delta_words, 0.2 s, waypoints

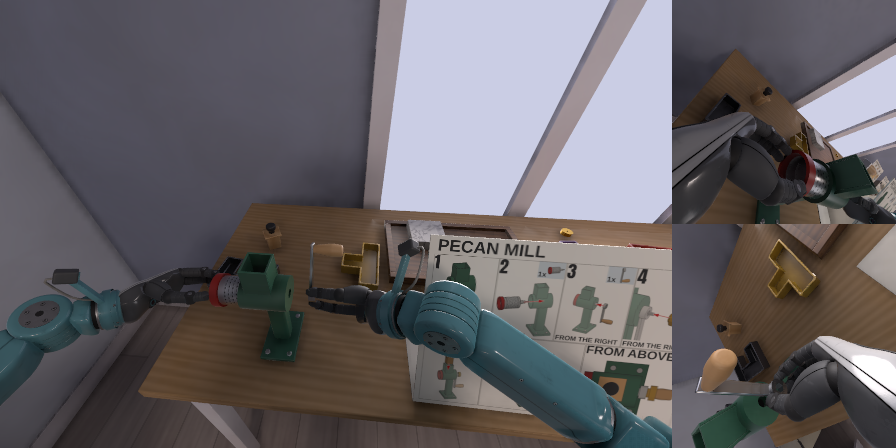R -35 383 278, -97 5 22, 15 89 44, 15, tips 17 33 124, 23 65 125, 3 61 124. L -231 388 299, 100 0 -8, -7 -37 -92, 39, tips 16 -20 124, 21 -73 125, 4 -74 125. Base. Head 10 39. Camera 537, 0 62 78, 100 0 0

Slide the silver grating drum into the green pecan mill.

R right 0 tipaway 0 close 15t503523491i497480492m500498499 L right 20 up 1 near 3 tipaway 0 open 1t500500500i500499500m500500500 B500500500
